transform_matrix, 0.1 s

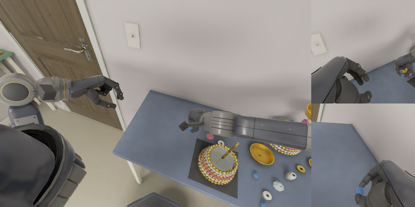R 460 -8 87, 0 0 -100, 88 47 0, 6, tips 16 32 124, 16 60 125, 7 45 63, -10 43 56, -22 42 51. L 342 263 283, 17 -54 -82, -94 17 -30, 19, tips 15 -30 124, 24 -64 125, 6 -64 125, -10 -40 66, -21 -40 59. Base. Camera 105 29 629, 60 23 -76, 36 -93 0
right matrix: -0.468 0.884 -0.004 0.460 0.884 0.468 0.000 -0.008 0.001 -0.004 -1.000 0.087; gripper: 0.006; thumb: 0.016 0.032 0.124; index: 0.016 0.060 0.125; middle: 0.007 0.045 0.063; ring: -0.010 0.043 0.056; little: -0.022 0.042 0.051
left matrix: -0.302 -0.938 0.171 0.342 -0.824 0.166 -0.542 0.263 0.480 -0.304 -0.823 0.283; gripper: 0.019; thumb: 0.015 -0.030 0.124; index: 0.024 -0.064 0.125; middle: 0.006 -0.064 0.125; ring: -0.010 -0.040 0.066; little: -0.021 -0.040 0.059
base: 0.000 0.000 0.000

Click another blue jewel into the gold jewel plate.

right matrix: -0.398 0.918 0.003 0.493 0.918 0.398 0.002 -0.048 0.001 0.004 -1.000 0.082; gripper: 0.000; thumb: 0.018 0.048 0.118; index: 0.018 0.044 0.119; ring: -0.011 0.042 0.056; little: -0.021 0.041 0.051
left matrix: -0.301 -0.938 0.170 0.342 -0.824 0.166 -0.542 0.263 0.480 -0.303 -0.823 0.282; little: -0.021 -0.040 0.058
